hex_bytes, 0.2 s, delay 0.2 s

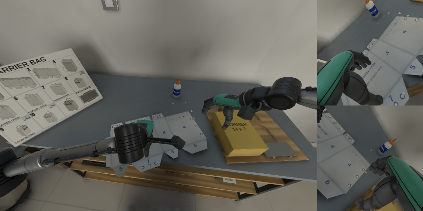R 220 370 303, -1 100 2, -55 -2 83, 80, tips 15 -1 125, 21 94 126, 4 94 126, -13 95 122, -28 96 107. L -38 414 226, 0 100 2, -6 2 -100, 80, tips 15 1 124, 21 -94 125, 4 -94 125, -12 -95 121, -27 -96 107. Base. Head 0 34. Camera 493, 0 70 71, 100 0 0

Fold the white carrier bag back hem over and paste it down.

80080080080080080029D8008008008008008008008008008008008008008008008008008008008008002A38008008008008008008008008008008008008008008008AB9EA7BA800800
